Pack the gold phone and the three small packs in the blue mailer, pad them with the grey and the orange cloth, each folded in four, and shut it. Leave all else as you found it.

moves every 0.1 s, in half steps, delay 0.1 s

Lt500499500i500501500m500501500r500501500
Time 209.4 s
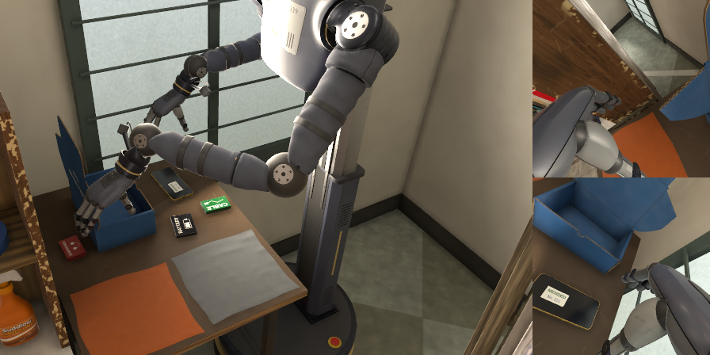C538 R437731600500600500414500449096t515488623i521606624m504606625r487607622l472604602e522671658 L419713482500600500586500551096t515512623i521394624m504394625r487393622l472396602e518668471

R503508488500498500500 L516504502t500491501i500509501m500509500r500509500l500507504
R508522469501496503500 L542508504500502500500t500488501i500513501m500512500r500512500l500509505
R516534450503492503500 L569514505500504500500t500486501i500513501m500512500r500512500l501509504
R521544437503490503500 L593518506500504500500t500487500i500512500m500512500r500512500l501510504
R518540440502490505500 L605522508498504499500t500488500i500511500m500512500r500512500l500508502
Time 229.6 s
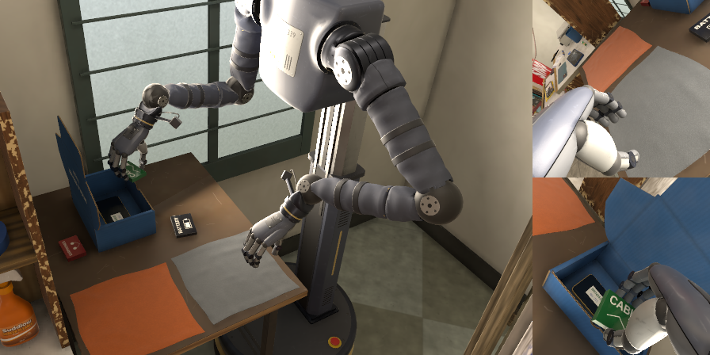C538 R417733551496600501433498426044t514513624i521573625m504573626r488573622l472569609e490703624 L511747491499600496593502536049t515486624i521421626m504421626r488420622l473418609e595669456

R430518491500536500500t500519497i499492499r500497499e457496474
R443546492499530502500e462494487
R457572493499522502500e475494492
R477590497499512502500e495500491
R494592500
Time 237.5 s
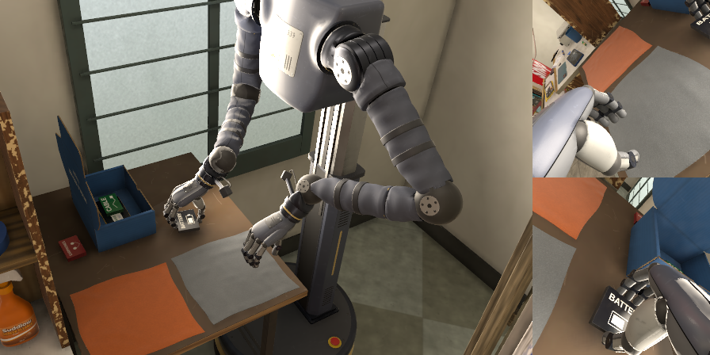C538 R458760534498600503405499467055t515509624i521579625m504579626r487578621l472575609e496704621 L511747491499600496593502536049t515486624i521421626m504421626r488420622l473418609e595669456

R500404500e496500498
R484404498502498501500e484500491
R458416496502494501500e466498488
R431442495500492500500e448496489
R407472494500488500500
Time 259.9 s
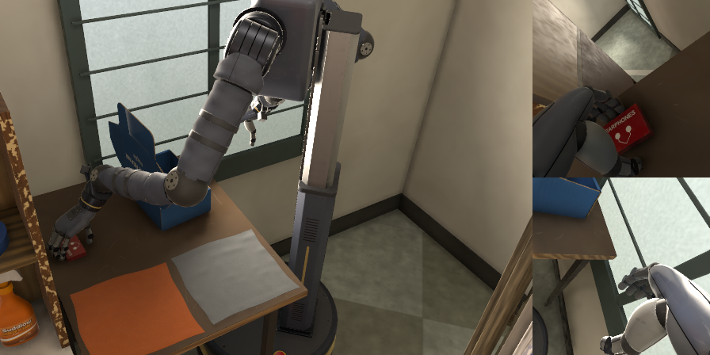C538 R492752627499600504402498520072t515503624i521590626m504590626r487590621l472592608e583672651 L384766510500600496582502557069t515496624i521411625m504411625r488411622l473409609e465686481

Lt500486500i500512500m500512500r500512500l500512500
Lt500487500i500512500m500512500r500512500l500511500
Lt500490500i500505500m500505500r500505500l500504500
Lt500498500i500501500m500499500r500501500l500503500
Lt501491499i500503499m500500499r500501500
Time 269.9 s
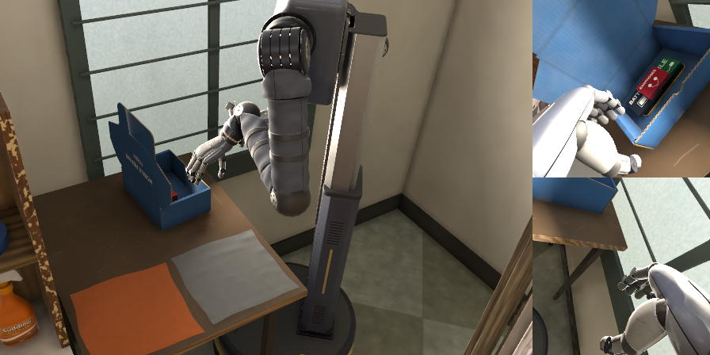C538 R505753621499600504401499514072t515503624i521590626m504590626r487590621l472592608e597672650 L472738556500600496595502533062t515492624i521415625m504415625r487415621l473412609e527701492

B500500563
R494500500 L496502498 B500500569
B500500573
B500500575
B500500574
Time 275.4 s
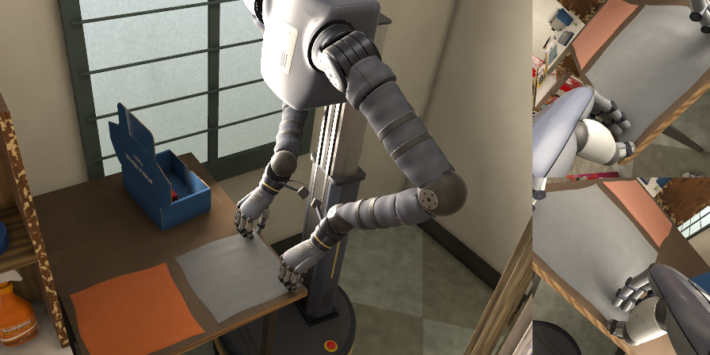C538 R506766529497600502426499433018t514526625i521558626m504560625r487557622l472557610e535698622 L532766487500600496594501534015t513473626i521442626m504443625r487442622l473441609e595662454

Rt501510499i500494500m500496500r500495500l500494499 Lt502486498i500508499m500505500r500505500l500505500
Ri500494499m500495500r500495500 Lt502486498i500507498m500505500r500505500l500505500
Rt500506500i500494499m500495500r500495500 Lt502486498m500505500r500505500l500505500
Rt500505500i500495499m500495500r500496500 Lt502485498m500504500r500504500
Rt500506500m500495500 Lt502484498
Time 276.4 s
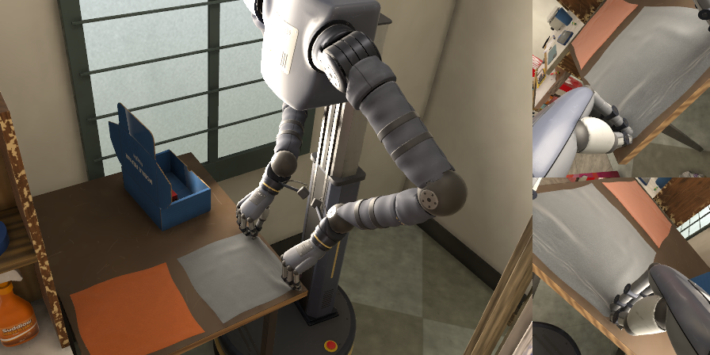C538 R506766529497600501426499433000t515539625i522550626m504549625r487547622l472549609e535698622 L532766487501600497594500534000t514460626i520453624m504452626r487453622l472451609e594662454

R498506504 L498506495
R498496504 L500496494
R499484502m500492496 L500484494
R499476502t504529486 L500474496i500515493
R499472502 L501470498
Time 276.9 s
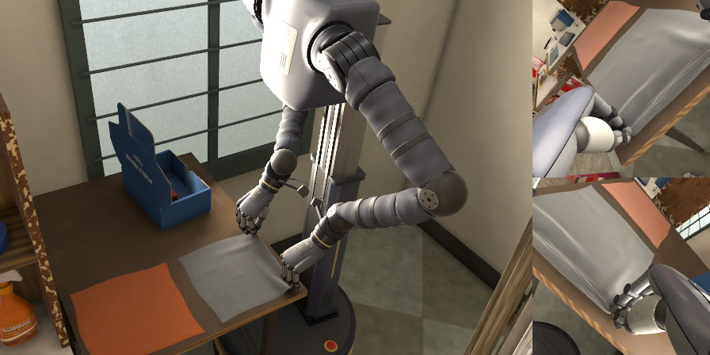C538 R506763529497600502426499433000t515542624i522550625m504549625r487547622l472549609e536698623 L532763486500600496594501534000t513458625i519452625m503452626r487453622l472451609e595661453

R501472503 L502472501
R501476503 L502476501t506469486
R500486500
L498496499
hold
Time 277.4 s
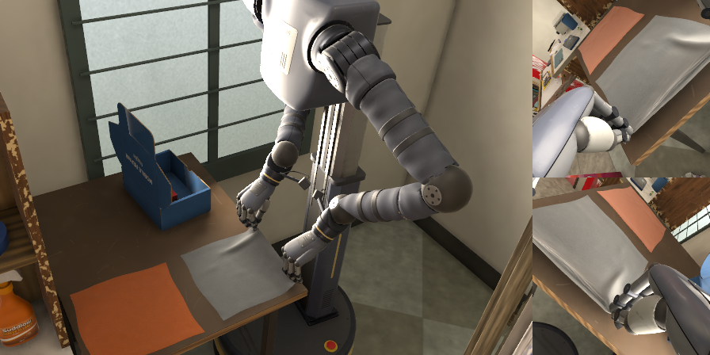C538 R506758529497600502426499433000t514542624i522549625m504549625r487547622l472549609e537697624 L532758486500600496594501534000t513456625i521452625m503451626r487453622l472451609e595656451

R499500502
R497498501 L496498498
R487484495504500495500e487506490 L484480491502500494500
R474468485506502490500e468516478 L471460482507500488500
R460454477509502484500e447524465 L459444472509500484500
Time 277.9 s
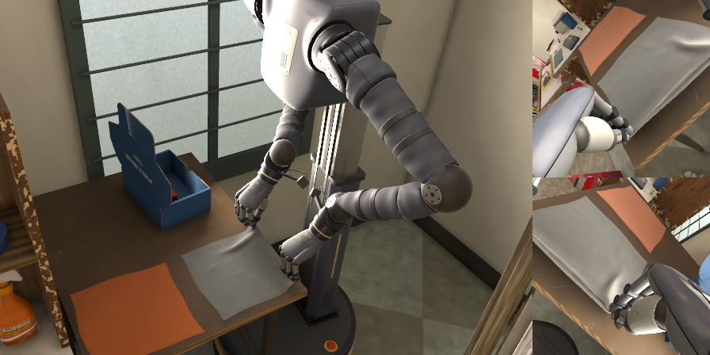C538 R504755528499600504426502433000t514542624i522549625m504549625r487547622l472549609e536698623 L530754485503600498594498534000t513455625i521452625m503451626r487453622l472451609e594655449

R451448471512500481500e428528453 L450438469512500481500
R447452465514498477500e412526440 L440444467513500479500t506473487
R442464463512498477500e402518434 L432458461513500479500
R434480462513500479500e397510434 L429476458513500479500t502504501i499498501m501497500r500496500l500497500
R432494459513500479500e395500435 L426492454513500479500l500496500
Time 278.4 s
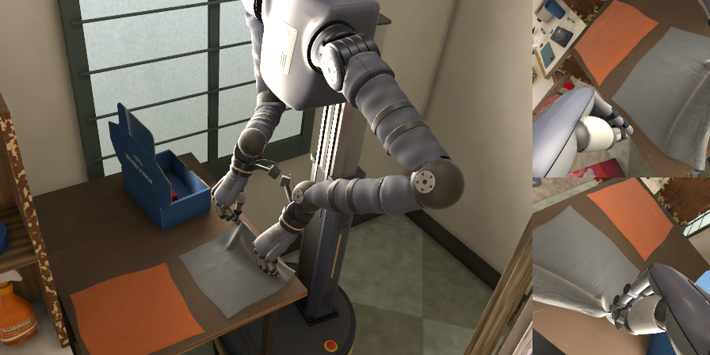C538 R491744520517597514428523434000t514543624i522548625m504549625r487547622l472549609e516704610 L515741476521598508592478533000t513453624i522451625m503452626r487453622l472451609e584645440

R434506460511500479500e396492442 L425506456513500479500
R436516461510500480500t505524488e402486449 L428518460512500481500t502499499i500502499m500500499
R445528466509500484500e412480457 L436532465511500483500
R453538472508500486500e421476465 L446544469509500484500
R460546477507500488500e430474469 L456552475507500488500t501499499m500499500
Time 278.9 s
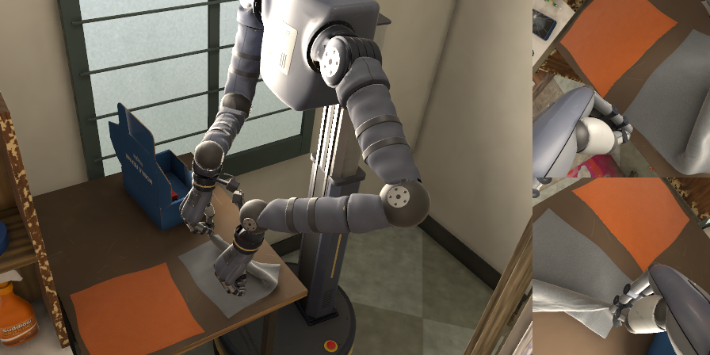C538 R475748510534591525434542438000t513546623i522548625m503550626r487547622l472549609e489701594 L497745465538591519586458529000t514456624i522449626m504450625r487449622l472447609e572657440

R465548481505502487500e439474470 L461556480506500490500
R472546484504502491500e452474474 L467556480506500492500
R477542486503500493500e465478475 L472552484503500493500t501498499
R486534492e477484482 L483542489502500496500i500501500
R493528497e487492490 L492532494t501498499
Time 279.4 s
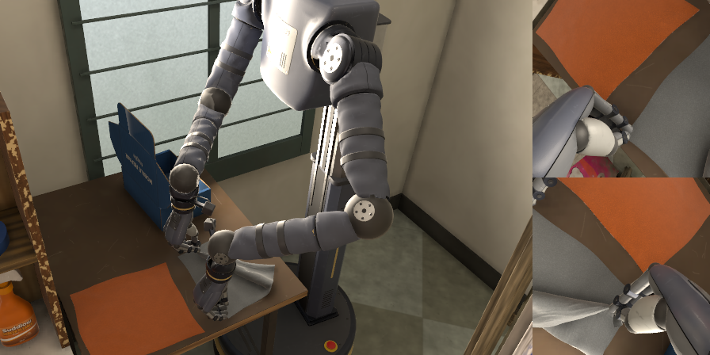C538 R467759506542586529438551440000t513547623i522548625m503550626r487547622l472549609e474694586 L488758460546586523582449527000t513456624i522449625m504450625r487449622l472447609e558670445

R498516499 L496518498
Lm499500500
Li500501499
R499500502 Lt500499499
L504498500498498499500
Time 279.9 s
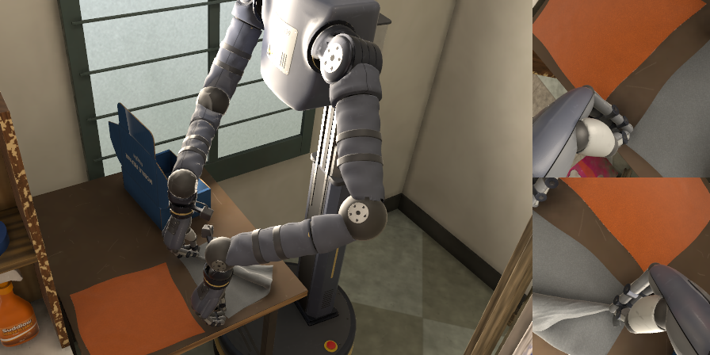C538 R466763505542586529438551440000t513547623i522548625m503550626r487547622l472549609e472693585 L487763459546586524582449527000t513456623i522449626m503450625r487449622l472447609e556673446

L520490508495490502500t500505500i501496501m500495501r500496500l499496500
L541482517491482505500t500515501i501487501m499488501r500492500l499491500
L555476525486476507500t500520501i501485501m499482502r500483500l500484500
L558472528485472509500t501516501i500485500m501485500
L556476532485470509500i499492499m502492499r500491500l500491500
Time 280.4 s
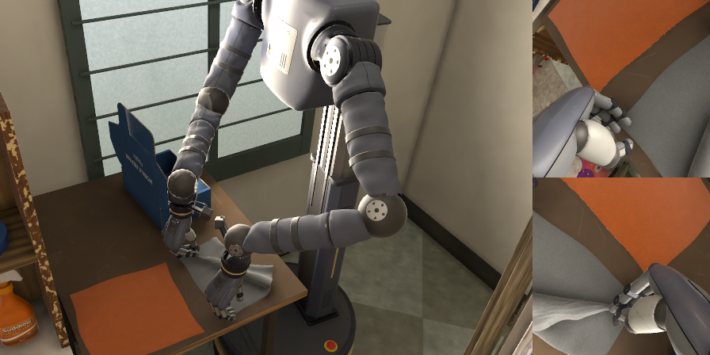C538 R466763505542586529438551440000t513547623i522548625m503550626r487547622l472549609e472693585 L495759463539589522579455542022t513472624i523435626m502435627r487436622l472434609e565669445

L548480535485470509500t501503500l501496500
L540486538485470509500i499499500
L535490540484470508500t500499500i499500500
L531494545484470508500
L526498547485470509500
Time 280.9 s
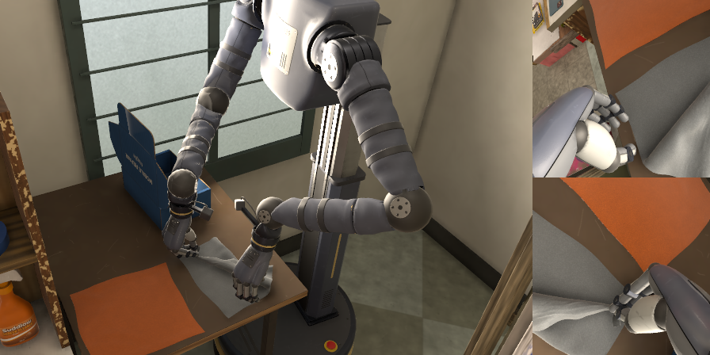C538 R466763505542586529438551440000t513547623i522548625m503550626r487547622l472549609e472693585 L506755472526595519568468566032t514477624i522429626m504430625r487431622l473428609e577667447

L521502550485470509500t501499501i499501500m500501500e513540538
L520504551485470509500
L517504553485470509500i500501500
L517504553484470508500
L517504553484470508500
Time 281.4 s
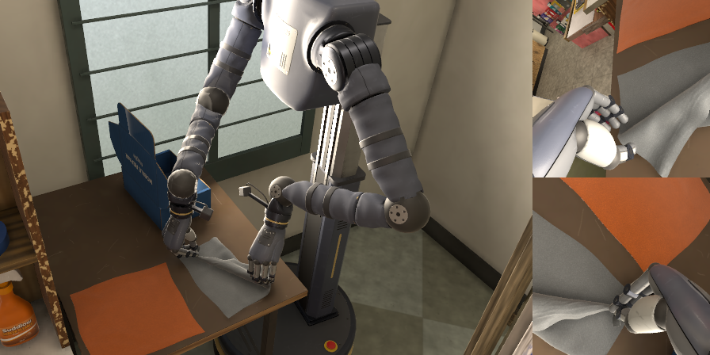C538 R466763505542586529438551440000t513547623i522548625m503550626r487547622l472549609e472693585 L512755486511599509546486588029t515476625i521431626m504431625r487431622l473428609e582678459

L517504553484472507500
L517504548486474507500
L512504539488478508500
L507504525494488504500
hold
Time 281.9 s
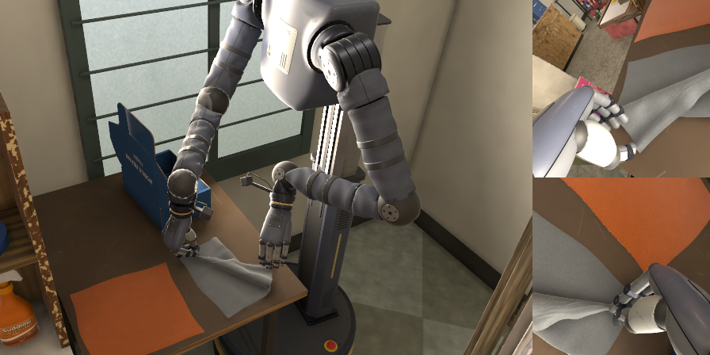C538 R466763505542586529438551440000t513547623i522548625m503550626r487547622l472549609e472693585 L516756498503600498524501597029t515475625i521431626m504431625r487431622l473428609e584689476

hold
hold
L500518500
L500536500e490506504
L498540499e490506504
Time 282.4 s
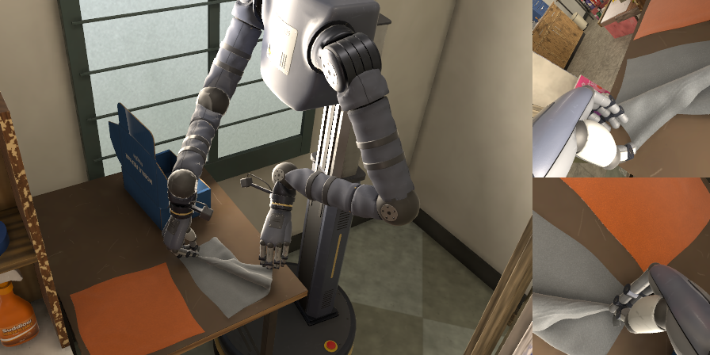C538 R466763505542586529438551440000t513547623i522548625m503550626r487547622l472549609e472693585 L516759499503600498524501597029t515475625i521431626m504431625r487431622l473428609e584690478

L498532499e491506505
L500524500
L500520500
L500512500
L502506501498498499500
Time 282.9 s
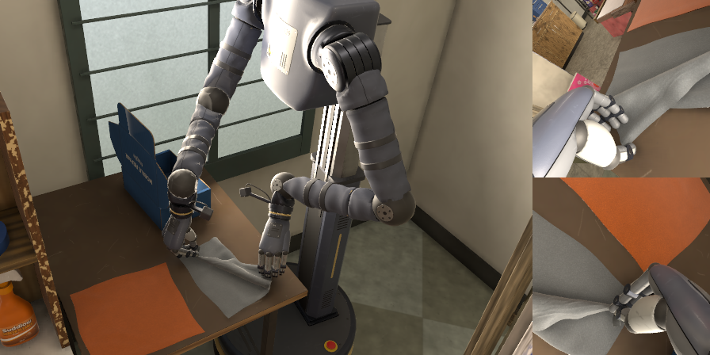C538 R466763505542586529438551440000t513547623i522548625m503550626r487547622l472549609e472693585 L515766498503600498524501597029t514475625i521431626m504431625r487431622l473428609e582691479

Lt501500500
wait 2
Lt502501500
Lt501494500i500505500m500505500r500506500l500505500
hold
Li500506500m500505500r500506500l500505500
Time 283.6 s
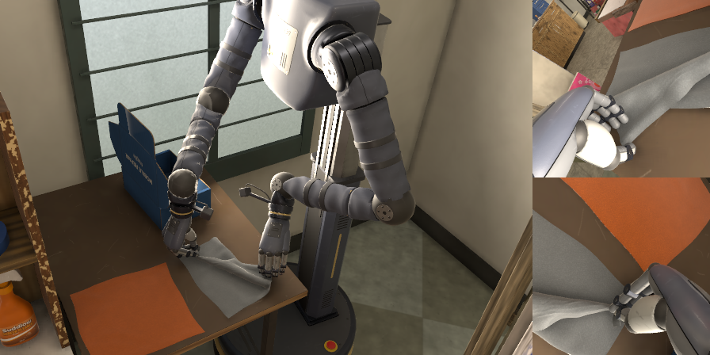C538 R466763505542586529438551440000t513547623i522548625m503550626r487547622l472549609e472693585 L515766498503600498523501597028t514475625i521432626m504432625r487432622l473429609e582692479

Lt501493500i500506500m500505500r500506500l500505500
Lt501493499i500506500m500505500r500506500l500505500
Lt501492499i500506500m500505500r500506500l500506500
Lt501491499i500506500m500505500r500506500l500506500
Li500506500m500505500r500506500l500506500
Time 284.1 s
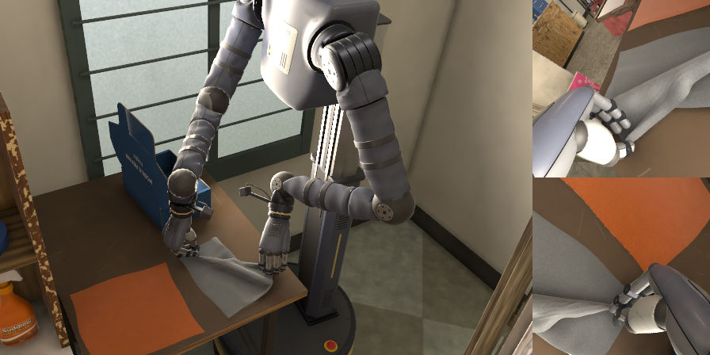C538 R466763505542586529438551440000t513547623i522548625m503550626r487547622l472549609e472693585 L515766499503600498523501597014t514470625i521441626m504441625r487442622l473438609e582692480

Lt500495500i500506500m500505500r500506499l500506500
Lt500495500m500505500r500506499l500506500
Lt500495500i500501499m500505500r500505500l500506500
Lt500494500i500500499m500506500l500505500
Lt500494500i500500499m500505500
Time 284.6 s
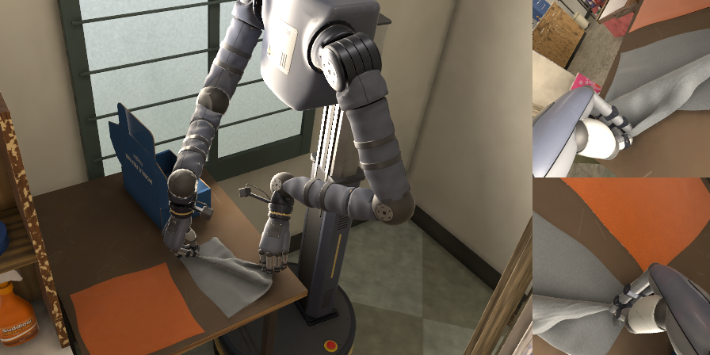C538 R466763505542586529438551440000t513547623i522548625m503550626r487547622l472549609e472693585 L515766498503600497523502597000t515462625i521447626m504448626r487452622l472448610e582692480

Lt501488496i499511497m501504498
Lt503476490i498517493m501507496
Lt504468484i498521490m501509494
L503498499t504469485
L503484499i501521491
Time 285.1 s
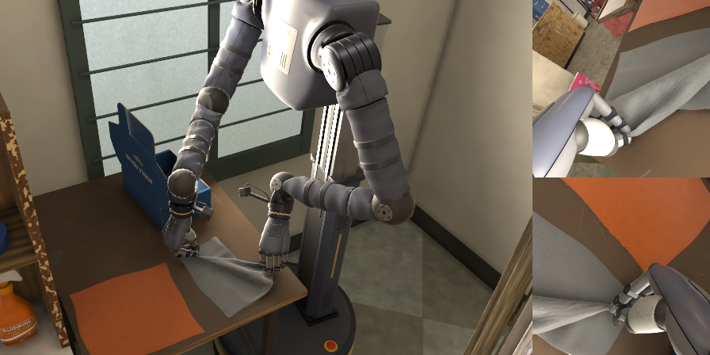C538 R466763505542586529438551440000t513547623i522548625m503550626r487547622l472549609e472693585 L515766499503600498523502597000t513460625i518448626m504450626r487453622l472451610e582692480

L501472498
L500466500m501508496
L500474500
L500488500
hold
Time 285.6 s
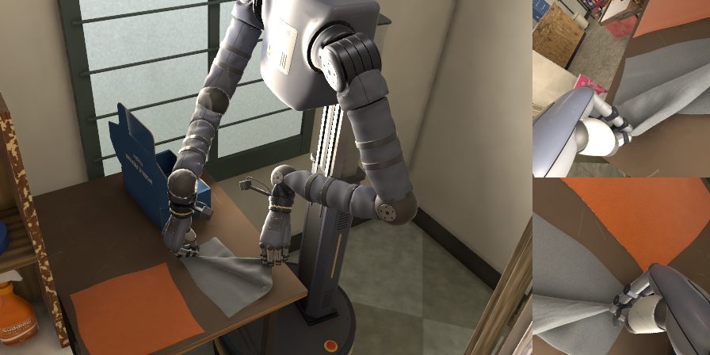C538 R466763505542586529438551440000t513547623i522548625m503550626r487547622l472549609e472693585 L516759498503600498523501597000t515459625i521449626m504452625r487453622l472451610e583691478

hold
L492486484508514497500
L482472469514526493500
L477466460517530490500e489458426
L476468460517532490500e485454425
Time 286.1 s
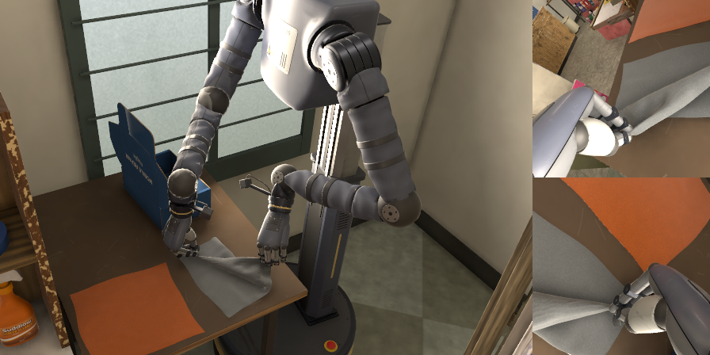C538 R466763505542586529438551440000t513547623i522548625m503550626r487547622l472549609e472693585 L514756495506600502532496595000t515459625i521449626m504452625r487453622l472451610e583687472

L474472457517532490500
L476480458519532491500
L474488457519532491500
L474494457517534490500
L473500454517534490500
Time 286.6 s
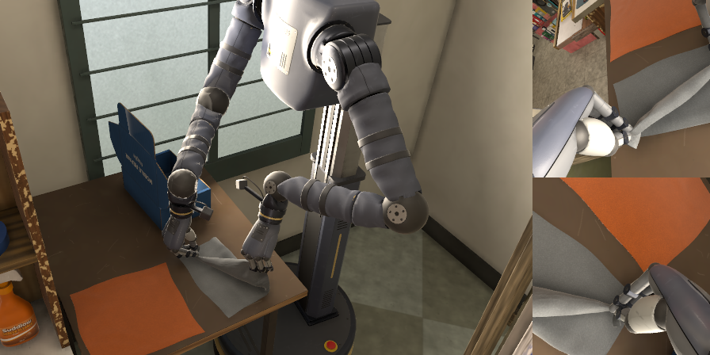C538 R466763505542586529438551440000t513547623i522548625m503550626r487547622l472549609e472693585 L508750485517598514555479581000t515458624i521449626m504452625r487453622l472451610e579674454

L473506454519532491500
L473512456519530491500
L472518458517532490500
L471524460517532490500
L470530462516532492500
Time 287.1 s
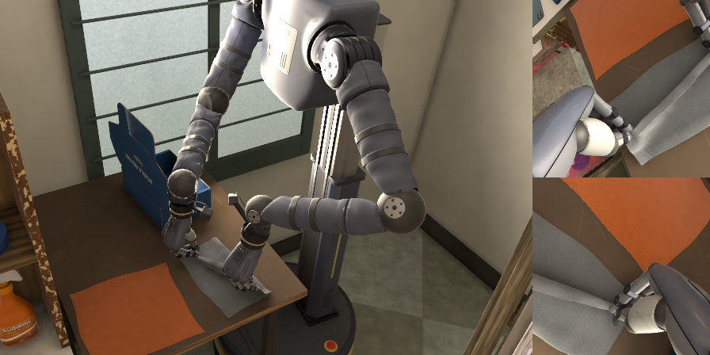C538 R466763505542586529438551440000t513547623i522548625m503550626r487547622l472549609e472693585 L501752472534591523575459553000t514458624i521449626m504452625r487453622l472451610e573667446

L471532466516528493500
L475532472513522495500
L483532482506514496500
L492530492
L498518499500502500500
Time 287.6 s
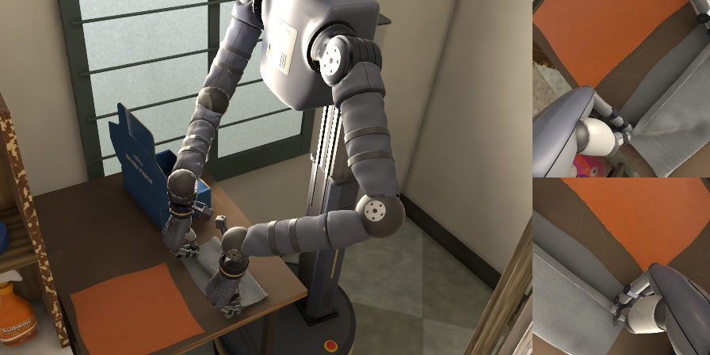C538 R466763505542586529438551440000t513547623i522548625m503550626r487547622l472549609e472693585 L494760464545586526581449530000t514458624i521449626m504451625r487453622l472451610e563670445

L500506500
hold
L500500500
hold
hold
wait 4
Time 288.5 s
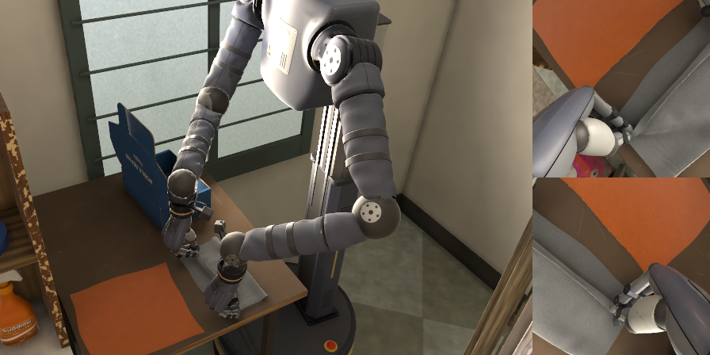C538 R466763505542586529438551440000t513547623i522548625m503550626r487547622l472549609e472693585 L494763464545586525581449529000t514458624i521449626m504451625r487453622l472451610e562671446

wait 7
Rt504516492i498490495m501495496r500503500l500503501 Lt504479490i498513494m501503497r500496500l499496500
Rt503498499i499503500m501506499r500508500l499510501e490494498 Lt502498497i500497499m500491499r499486501l498490501
Rt502483502i499518502m501515499r499517500l499516501 Lt502515500i500490499m500481501r499482501l499478501
Rt502479502i499515500m500515500r500514500l501517500 Lt502519501i501482500m500486500r500482500l500484500
Rt501484502i499513500m500511500l502507499 Lt502518502i500483500m501488501
Rm500504500r501506500l501505499 Lt500508500i500491500m500495500r501495499l501496499
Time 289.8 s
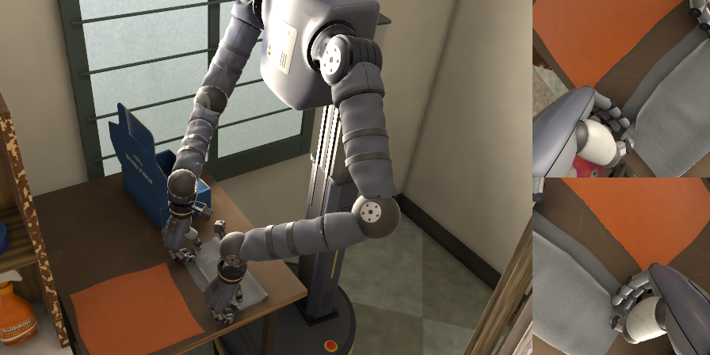C538 R466763505542586529438551440019t515530624i522563625m504565625r487563622l472567610e471692585 L494763464545586525581449528022t515472624i521435625m504434625r487433622l471432610e562671446

R500498500 Lt500502500i500498500l501497499
Rl500502500 Li500501500
R500500500 Lt500499500
hold
L500498500
Re489496500
R500498500
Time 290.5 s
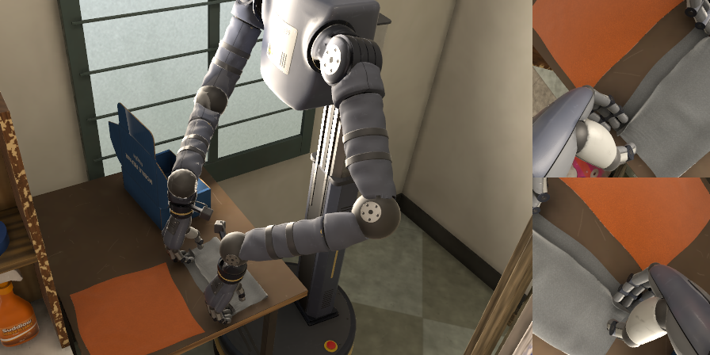C538 R466763505542586529438551440026t515526625i521567626m504567625r488568622l473570609e471692585 L494763464545586525581449528030t515476624i521430625m504430625r487430622l472428609e562671446

Re486494498
R489492491e476484490
R471484482e468474478
R466468477e460466477
R473456482e456464486 L498498499
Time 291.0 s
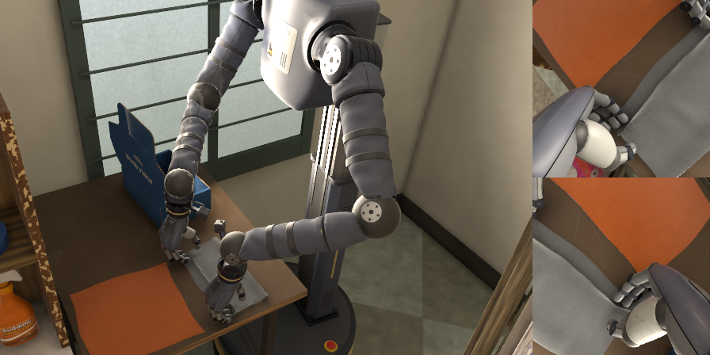C538 R463761503542586529438551440026t515526625i521567626m504567625r488568622l473570609e466689583 L494763464545586525581449529030t515476624i521431625m504430625r487430622l472428609e562671446

R497458497496504509500e473490513 L486492492
R527466513491508522500e497518540 L472484484
R549480529486510529500 L467468480
R561490536485510531500 L472456484
R570500550487510527500 L479458504500510504500
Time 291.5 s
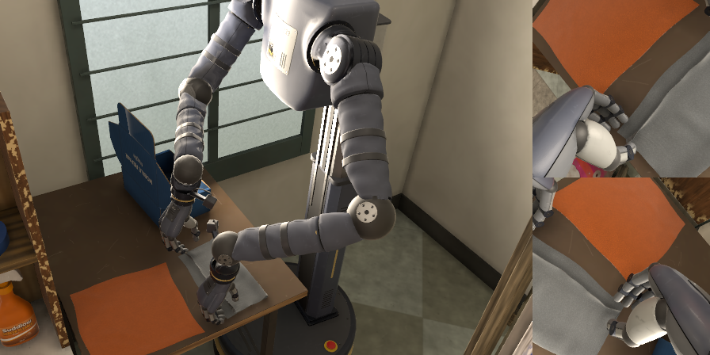C538 R465752503531593522429538441026t515526625i521567626m504567625r488568622l473570609e461688588 L489759461545586525581449528030t515476624i521431625m504430625r487430622l472428609e559671446

R577504566488508523500 L482470527503522510500
R578506579491508518500e529530570 L485486546501530513500
R577508586493506517500e528524568 L487496553500534515500
R575508587494504515500e534522564 L488502556502536516500
R575508585494506515500e538520561 L488504556502536516500
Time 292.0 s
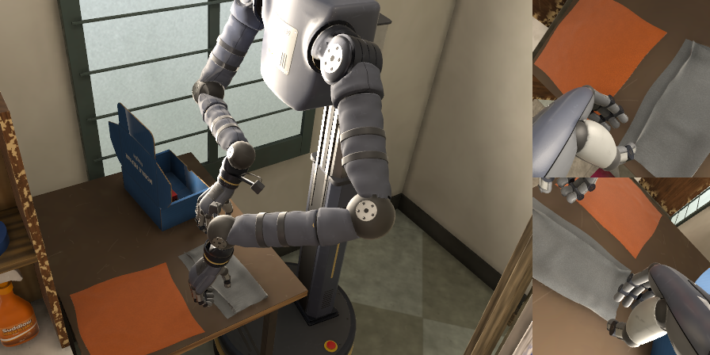C538 R484753521512599510419515444026t515526625i521567626m504567625r488568622l473570609e469697606 L484752468542589516589457510030t515476624i521431625m504430625r487430622l472428609e559670445

R574508582494506515500e539516557 L489504554502534516500
R571508579494504515500e541512552 L489504552502534516500
R558506565495504511500e535508540 L489504554502534516500
R541504547497504507500e525506528 L487504553500534515500
R522504526 L488504551500536515500
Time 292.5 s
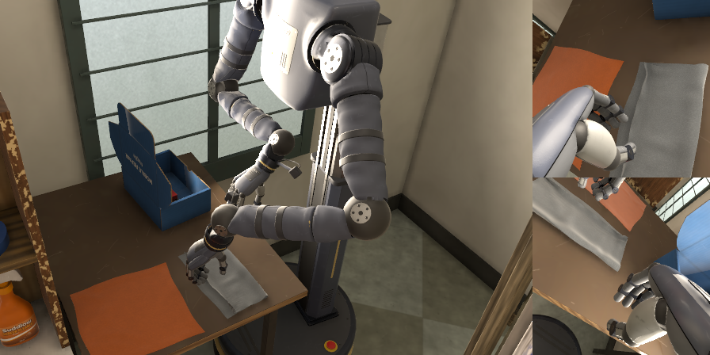C538 R503754542499600503415501447026t515526625i521567626m504567625r488568622l473570609e479701621 L480754482531595506593471479030t515476624i521431625m504430625r487430622l472428609e557673447

R507502509 L488504551502536516500
L489506552503534514500
R501500498 L489504552502534516500
L487504553502534516500
L489504552500534515500
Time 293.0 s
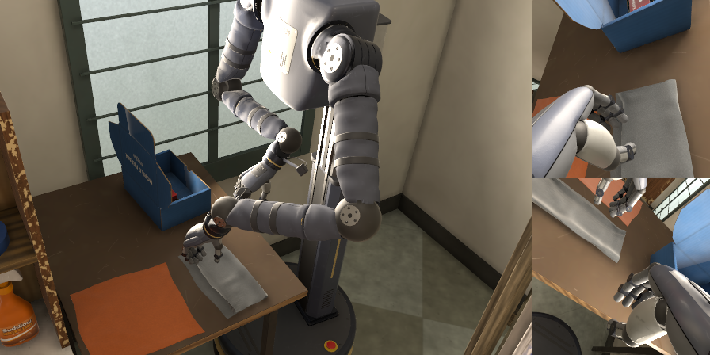C538 R506755546497600502415499448026t515526625i521567626m504567625r488568622l473570609e481701623 L477755495519598499586483451030t515476624i521431625m504430625r487430622l472428609e554676449

L488504551500534515500
L488504551502536516500
L491504548503534514500
L491504542502528512500
R500500500499500502500 L495502528501518507500
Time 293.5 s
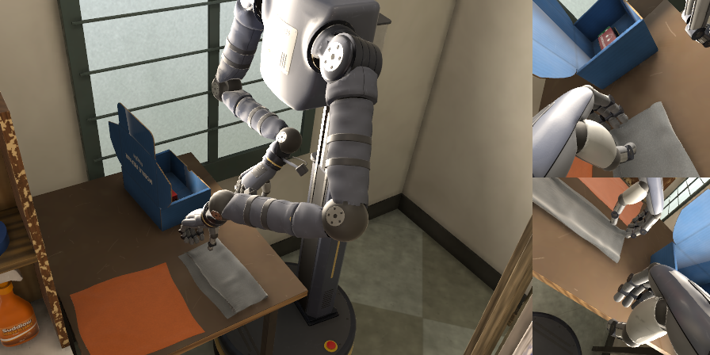C538 R506755546498600503415499448026t515526625i521567626m504567625r488568622l473570609e481701623 L473756510502600496564496424030t515476624i521431625m504430625r487430622l472428609e548679452

hold
hold
hold
L494518498500498500500
L490536498499496502500
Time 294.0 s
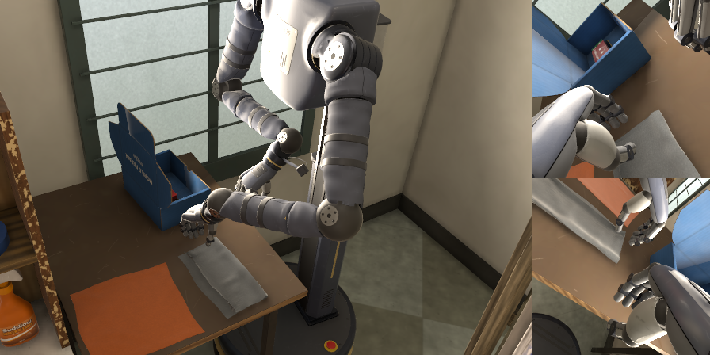C538 R506755546497600502415498448026t515526625i521567626m504567625r488568622l473570609e481701623 L472757514499600497558498419030t515476624i521431625m504430625r487430622l472428609e546680453

L491538501
L496530500500498500500
L498524499
L500520500
L500512500
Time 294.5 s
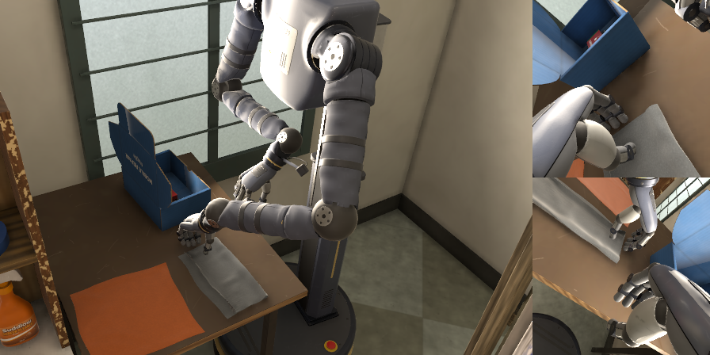C538 R506755546497600502415498448026t515526625i521567626m504567625r488568622l473570609e481701623 L470765513498600496560498420030t515476624i521431625m504430625r487430622l472428609e544683456

hold
hold
hold
Lt500495500i500503501m500505500r500505500l500505500
hold
Li500504500m500505500r500505500l500505500
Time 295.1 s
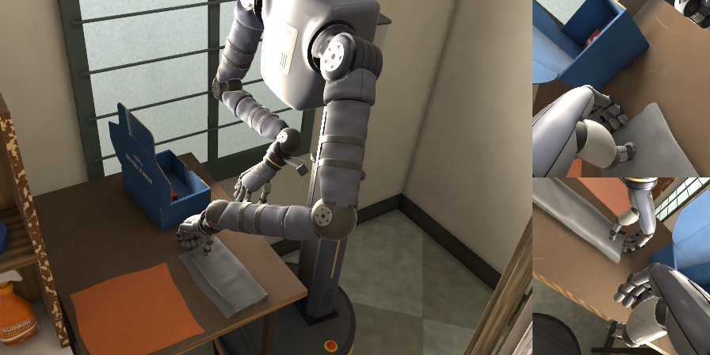C538 R506755546497600502415498448026t515526625i521567626m504567625r488568622l473570609e481701623 L470766514498600497560499420026t515474624i521433625m504433625r487433622l472431609e544683457

Lt500496500i500506500m500505500r500505500l500505500
L504508495t500496500i500506500m500505500r500505500l500505500
Lt500496500i500507500m500505500r500505500l500505500
Lt500496500i500508499m500506500r500505500l500505500
Lt500496500i500509499m500506500r500505500l500505500
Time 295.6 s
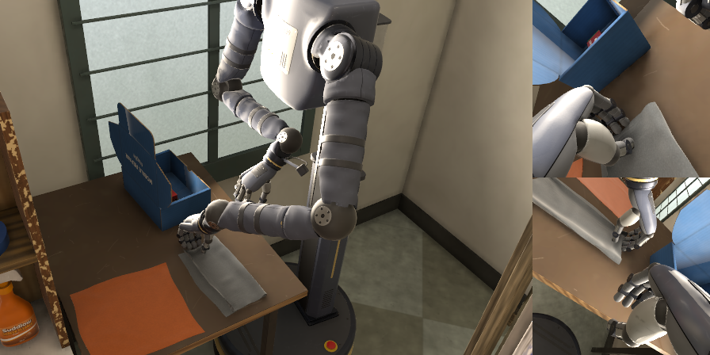C538 R506755546497600502415498448026t515526625i521567626m504567625r488568622l473570609e481701623 L470765514497600497560500420014t515468624i521437626m504441626r487441622l472439609e544683457

Lt500495500i500508499m500506500r500505500l500505500
Lt500495500i500508499m500506500r500505500l500505500
Lt500494500i500508499m500506500r500505500l500505500
Lt500494499i500507499m500506499r500505500l500505500
Lt500498499i500508498r500505500l501505500
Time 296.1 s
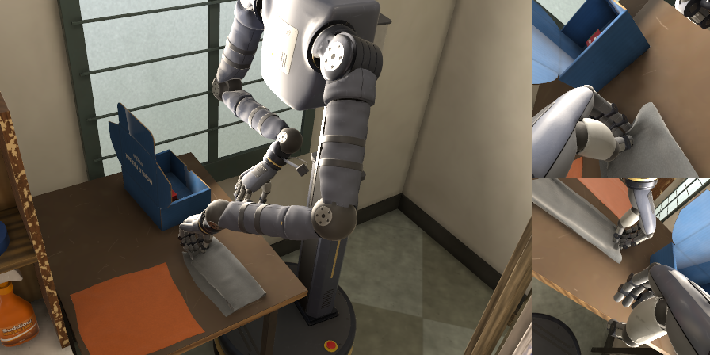C538 R506755546497600502415498448026t515526625i521567626m504567625r488568622l473570609e481701623 L470765514498600497560499420002t515464625i521446626m503449626r487449622l472447609e544683456

Lt501491497i499506498m501504498
Lt502479493i499511496m501506497
Lt503470488i498515493m501508496
L503502497t504468486i498517492m501509495
L503490497e499492491
L501478498
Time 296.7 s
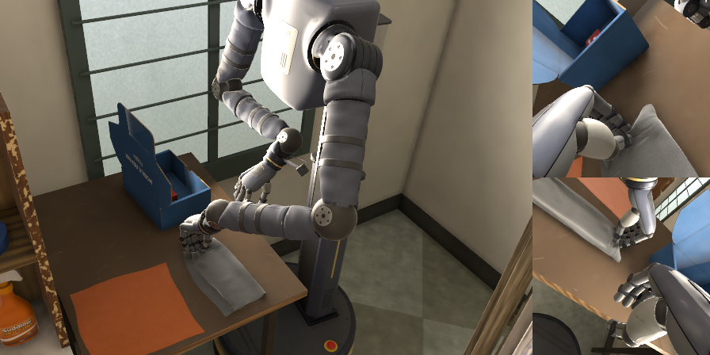C538 R506755546497600502415498448026t515526625i521567626m504567625r488568622l473570609e481701623 L470766514498600496560498420000t515462625i520448626m503450626r487453622l473451609e544683456

L498472499
L500470500
L500472500
L500480500
L500492500
